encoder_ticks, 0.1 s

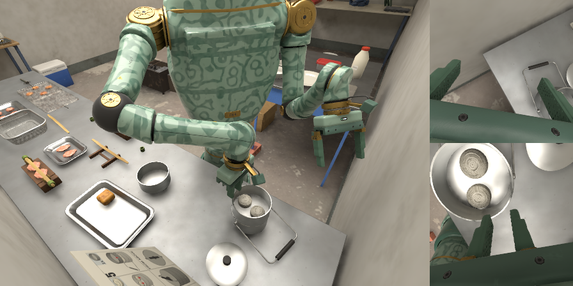R joints 74 23 -98 99 -138 94 16, 399 -66 152, 0 0 -100, 58 -82 0, 26. L joints 16 2 -7 130 52 -139 60, 450 214 269, 57 1 -82, 0 -100 -1, 110. Torso joints 446. Base. Camera 786 -204 699, -74 16 -66, 23 97 -2
2895,2308,936,3174,482,3117,2227,26,2230,2067,1966,3530,2638,461,2733,110,446,0,0,2048

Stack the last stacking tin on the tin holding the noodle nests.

2897,2423,908,3300,468,3094,2193,26,2230,2066,1966,3530,2638,460,2733,110,446,0,0,2048
